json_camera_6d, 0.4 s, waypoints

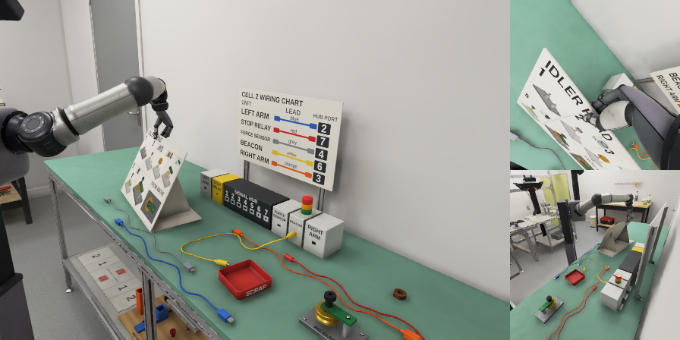R -397 -132 1373, -44 90 -1, 67 34 66, 0, tips 14 34 104, 19 43 105, 6 43 105, -10 42 102. Base. Camera 585, 4 -95 -32
{"arm": {"position": [-0.397, -0.132, 1.373], "rotation": [-0.596, -0.282, 0.752, 0.671, 0.339, 0.660], "gripper": 0.000, "thumb": [0.014, 0.034, 0.104], "index": [0.019, 0.043, 0.105], "middle": [0.006, 0.043, 0.105], "ring": [-0.010, 0.042, 0.102]}, "base": [0.000, 0.000, 0.000]}

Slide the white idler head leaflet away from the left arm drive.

{"arm": {"position": [-0.423, -0.131, 1.365], "rotation": [-0.661, -0.267, 0.702, 0.625, 0.322, 0.711], "gripper": 0.000, "thumb": [0.017, 0.067, 0.084], "index": [0.016, 0.027, 0.096], "middle": [0.004, 0.033, 0.099], "ring": [-0.009, 0.036, 0.099]}, "base": [0.000, 0.000, 0.000]}
